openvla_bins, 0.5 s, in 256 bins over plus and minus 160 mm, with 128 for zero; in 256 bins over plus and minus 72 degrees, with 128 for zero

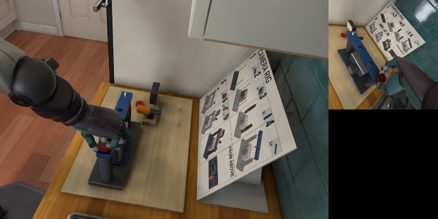R -136 79 603, -12 73 68, 94 -15 32, 21, tips 13 27 124, 23 63 125, 6 63 125, -10 43 56, -22 42 51. Camera 643, 10 -73 -68

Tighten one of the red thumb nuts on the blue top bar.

128 128 129 123 163 160 17 129 124 130 128 130 128 128 129 128 128 128 128 128 128 128
